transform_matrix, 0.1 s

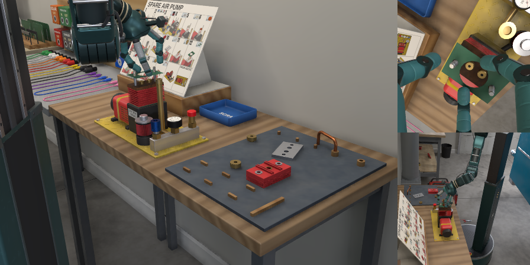R 73 541 188, 25 20 -95, -74 -59 -32, 55, tips 0 -41 153, 29 17 154, -29 16 154. Base. Camera 253 -648 468, -3 93 -38, 100 2 -3
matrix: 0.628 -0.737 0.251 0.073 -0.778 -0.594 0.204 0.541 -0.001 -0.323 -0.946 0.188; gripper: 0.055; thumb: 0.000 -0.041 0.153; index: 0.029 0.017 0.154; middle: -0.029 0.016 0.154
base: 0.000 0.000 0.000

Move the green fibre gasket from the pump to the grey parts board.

matrix: 0.628 -0.737 0.251 0.073 -0.778 -0.595 0.202 0.541 0.000 -0.322 -0.947 0.197; gripper: 0.040; thumb: 0.000 -0.042 0.153; index: 0.025 0.014 0.153; middle: -0.025 0.014 0.153
